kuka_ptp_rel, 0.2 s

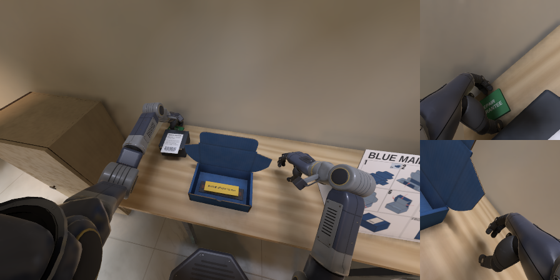R joints 34 11 -18 113 29 -85 -30, 468 -225 88, 13 5 -99, 91 38 14, 45, tips 15 17 125, 23 77 125, 6 77 125, -10 40 66, -22 39 60. L joints 25 53 -32 44 34 -55 -14, 694 294 14, 0 0 -100, -99 15 0, 65, tips 15 -7 124, 24 -87 125, 6 -87 125, -10 -40 66, -21 -39 60. Torso joints 592. Base. Camera 111 13 630, 65 11 -75, 16 -99 0

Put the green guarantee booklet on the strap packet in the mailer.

R: PTP_REL {A1 -0.05, A2 0.09, A3 -0.03, A4 -0.11, A5 -0.03, A6 0.03, A7 0.06}
R: GRIP(44.7)
L: PTP_REL {A1 -0.04, A2 0.01, A3 0.03, A4 -0.29, A5 0.08, A6 0.20, A7 -0.15}
L: GRIP(65.9)
L: SET_thumb({thumb_x 0.9, thumb_y -0.3, thumb_z 0.0})
